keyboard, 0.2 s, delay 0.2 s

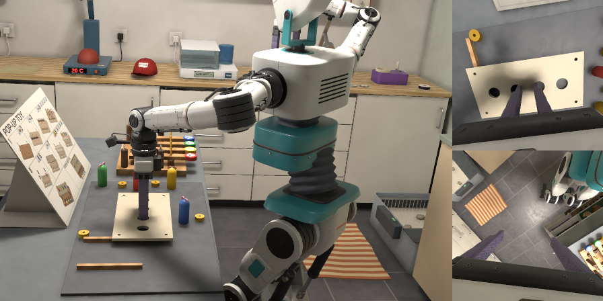R 253 382 2083, 0 100 0, -63 0 -78, 128. L -179 667 1288, 1 100 -5, -13 5 99, 29. Base. Camera 693, 2 35 94, 100 -7 0

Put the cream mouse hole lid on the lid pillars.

L> a1 r11 w1 i2 x29
